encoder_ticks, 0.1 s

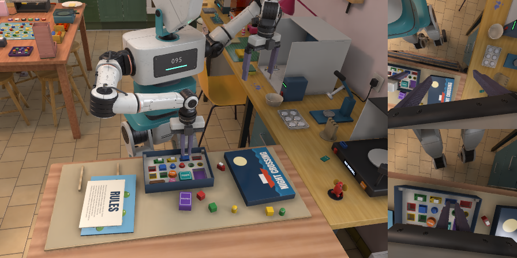R joints 95 27 -101 115 -89 80 -72, 368 -69 68, 0 0 -100, 35 94 0, 15. L joints -12 129 41 112 135 -95 42, 337 284 335, 0 0 -100, 0 100 0, 128. Torso joints 352. Base. Camera 1193 -567 931, -67 43 -61, 51 86 5
3131,2353,897,3355,1030,2958,1226,15,1913,3516,2511,3320,3579,967,2529,128,352,0,0,2048

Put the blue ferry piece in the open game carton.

3131,2353,896,3356,1028,2957,1230,10,1914,3516,2511,3320,3579,967,2529,128,352,0,0,2048
